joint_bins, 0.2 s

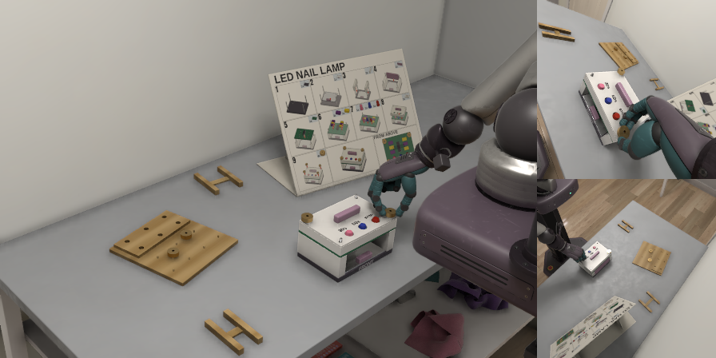R joints 79 65 40 125 -23 -3 -67, 373 -118 108, 0 1 -100, 86 51 0, 18, tips 13 29 124, 23 61 125, 6 63 125, -10 40 61, -21 40 55. Torso joints 814. Base. Camera -357 961 891, 62 -61 -49, -69 -73 3

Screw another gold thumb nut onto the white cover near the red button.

102 129 121 147 193 50 156 9 128 129 128 128 127 128 128 128 128 128 128 127 128 128 127 129 128 128 128
